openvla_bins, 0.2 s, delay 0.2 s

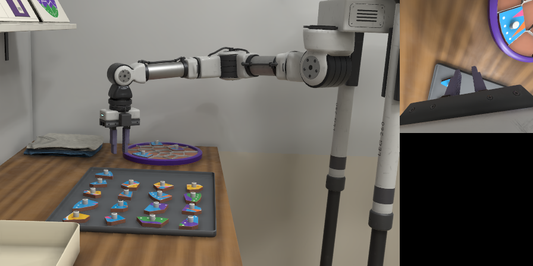R -241 48 1589, -4 98 20, 83 -8 55, 26. Base. Camera 1184, 4 -98 -20

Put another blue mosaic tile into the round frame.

122 137 112 127 138 130 59 128 128 128
